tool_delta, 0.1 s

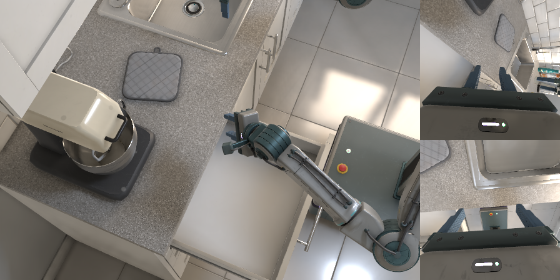R 15 1192 985, 0 100 0, 40 0 92, 110. L -2 1199 565, -47 69 55, -10 -66 74, 39. Camera 2315, -4 92 40, 100 5 0

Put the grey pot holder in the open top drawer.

R500500500500500500500 L516532548489509481489
